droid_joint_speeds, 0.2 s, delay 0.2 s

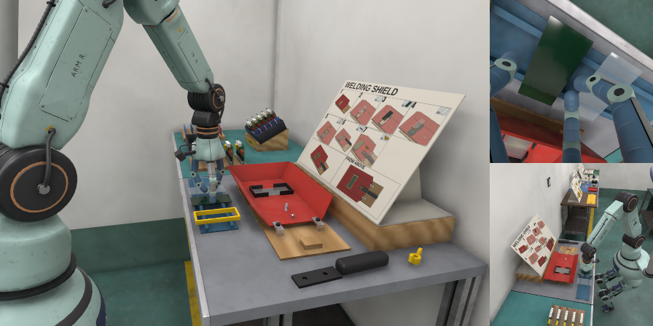R joints -25 14 117 -7 39 -44, 357 175 39, 0 0 -100, 26 96 0, 45, tips 0 -67 147, 10 6 147, -10 6 147. Torso joints 180. Base. Camera 29 -589 390, 48 82 -32, 87 -50 1

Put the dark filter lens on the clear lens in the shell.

[0.01, 0.02, -0.01, 0.00, -0.01, -0.01, 0.68, 0.000, 0.000, 0.000, 0.000, 0.000, 0.000, 0.000, 0.000, 0.000, 0.000, 0.000, 0.000, 0.00]
